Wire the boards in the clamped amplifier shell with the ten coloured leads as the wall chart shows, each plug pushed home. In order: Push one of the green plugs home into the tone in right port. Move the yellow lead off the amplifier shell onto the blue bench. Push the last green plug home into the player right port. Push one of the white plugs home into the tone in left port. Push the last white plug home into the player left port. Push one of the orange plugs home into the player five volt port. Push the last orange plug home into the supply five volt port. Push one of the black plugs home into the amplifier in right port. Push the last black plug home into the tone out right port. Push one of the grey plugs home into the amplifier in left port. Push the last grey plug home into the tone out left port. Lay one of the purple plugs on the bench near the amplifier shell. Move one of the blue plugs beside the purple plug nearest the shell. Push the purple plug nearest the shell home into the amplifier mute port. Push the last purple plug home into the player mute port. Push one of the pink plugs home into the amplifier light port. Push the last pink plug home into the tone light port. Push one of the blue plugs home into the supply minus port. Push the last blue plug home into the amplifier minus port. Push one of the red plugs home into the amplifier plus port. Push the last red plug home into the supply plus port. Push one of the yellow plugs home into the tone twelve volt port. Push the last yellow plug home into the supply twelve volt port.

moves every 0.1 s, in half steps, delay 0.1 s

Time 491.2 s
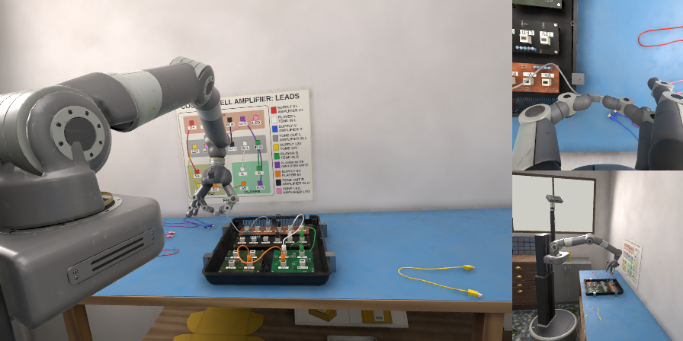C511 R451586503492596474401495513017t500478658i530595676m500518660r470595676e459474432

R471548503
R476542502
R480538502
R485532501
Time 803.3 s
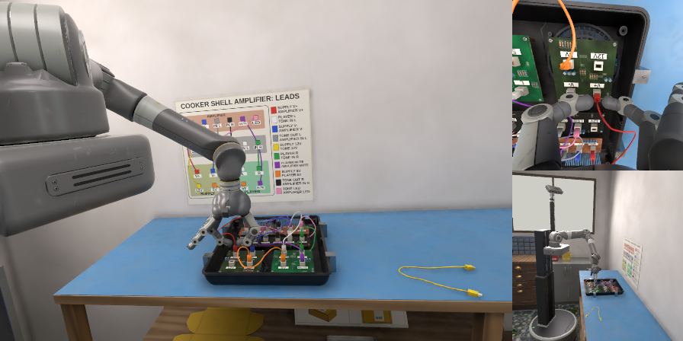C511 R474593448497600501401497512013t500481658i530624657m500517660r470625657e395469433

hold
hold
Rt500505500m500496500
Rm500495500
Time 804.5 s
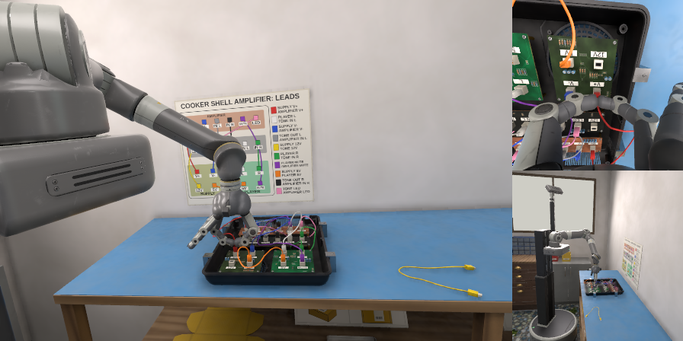C511 R474593449497600501401497512000t500489659i530624657m500508661r470625657e395469433

R501510498t500509494i500497503m500484490r500494505
R499514497t500515489i500493506m500476482r500493506
R498514499t500516489i500491507m500473481r500492506
R500514500i500490508m500474482r500492506
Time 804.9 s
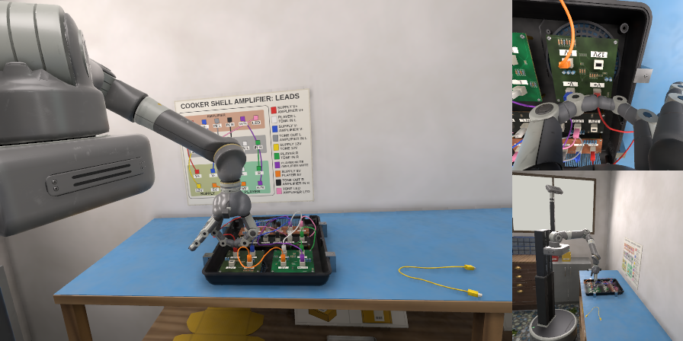C511 R474594449497600501401497512000t500490657i530619662m500508659r470619661e395469434

R499516497i500493505r500492506
Ri500496503r500492505
R498514499r500492505
Rr500492505
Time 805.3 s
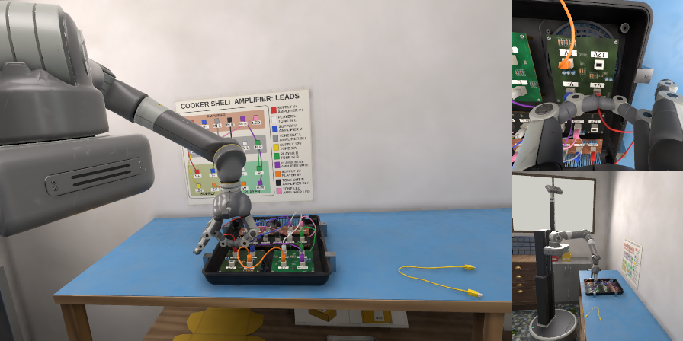C511 R474594449497600501401497512000t500490657i530608670m500508659r470610668e396469434

Rr500492505
Rr500492505
Ri500499500r500492504
Rm500474483
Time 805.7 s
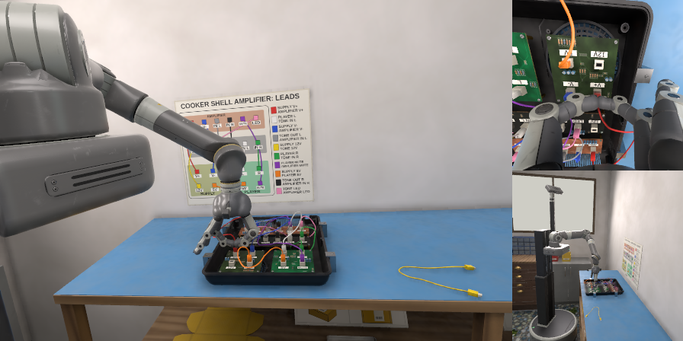C511 R474594449497600501401497512000t500490657i530608670m500508659r470601674e396469434

R500506500t500510494i500504497m500481489r500504498
R500498500t500499498i500513491m500496497r500517490
R500498500500500500500t500492501i500516487m500507501r500522486
R501500498t500491501i500511491m500510501r500520486
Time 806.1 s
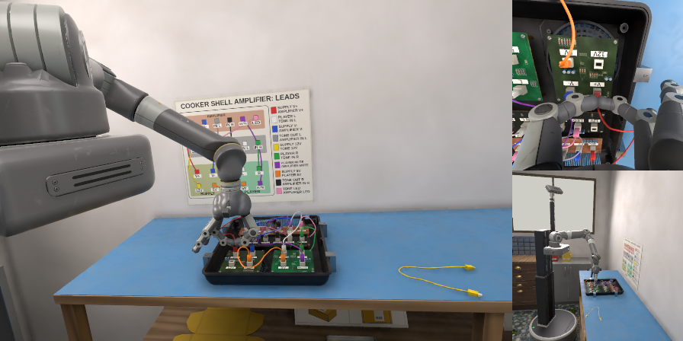C511 R474593449497600501401497512000t500489657i530615665m500508659r470607670e396469434

R501496498t500491501i500508493m500511501r500514489
R501490498499500496500t500495501m500506501
R503482497500500489500t500498500i500502498m500501500e467506486
R503472492498500480500e443504476
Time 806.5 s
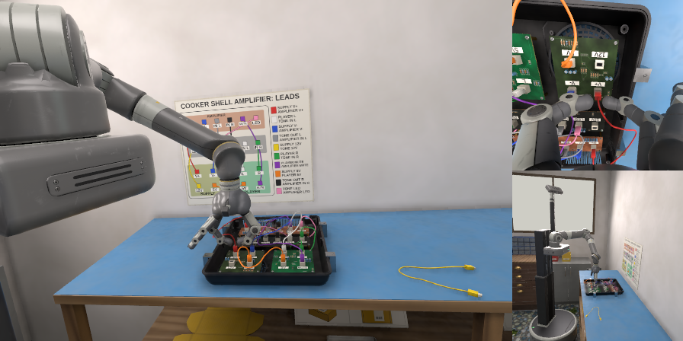C511 R474592449499600501401499512015t500480658i530624657m500518660r470624657e394468433

R504462489494500468500t500501500e413510459
R504456489494500458500e392522439
R505452487493500447500
R504444489491500440500e385536411
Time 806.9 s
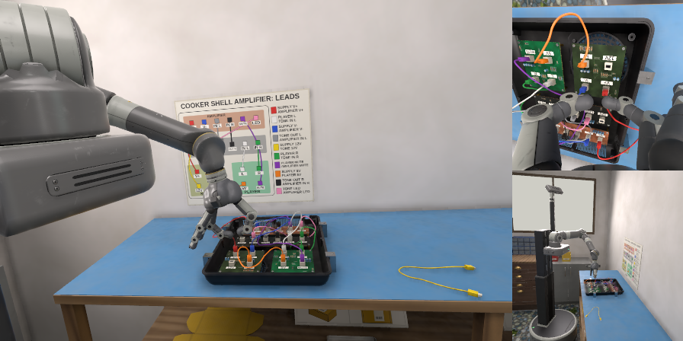C511 R476583446525597497404525512013t500481658i530624657m500517660r470625657e377471424

R506436494492498444500e405538414
R514434496494496458500e428550426
R530434494495488473500e462530457
R546436489492482487500
